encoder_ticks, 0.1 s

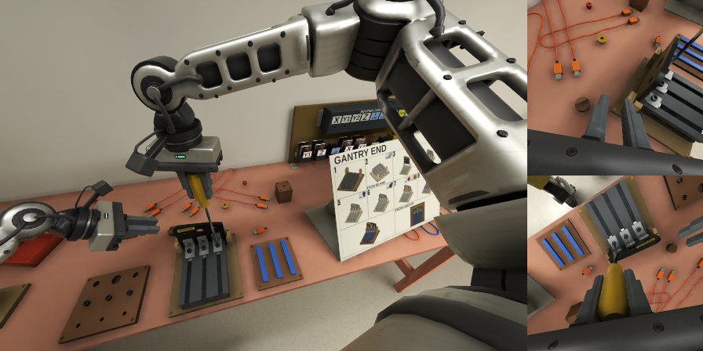R joints 116 16 -109 96 -65 78 99, 413 -18 271, 0 0 -100, 44 90 0, 25. L joints 49 48 -57 93 -83 59 129, 488 126 131, 15 -70 -70, -98 -20 -1, 18. Torso joints 476. Base. Camera 118 -35 539, 70 -31 -64, -41 -91 0
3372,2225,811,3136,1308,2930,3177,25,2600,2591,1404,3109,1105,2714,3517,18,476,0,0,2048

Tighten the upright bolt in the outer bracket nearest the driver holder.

3345,2234,844,3139,1281,2957,2850,15,2600,2591,1404,3108,1105,2714,3517,18,476,0,0,2048
